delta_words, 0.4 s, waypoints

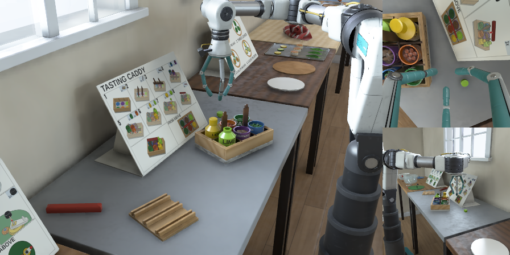R 98 558 1411, 0 100 0, -12 0 99, 44, tips 0 -28 199, 25 14 200, -24 14 200. Base. Camera 693, 0 44 90, 100 0 0

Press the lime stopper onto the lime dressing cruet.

R right 15 down 65 away 100 tipaway 0 close 1t500500500i500500500m500500500 B500500500
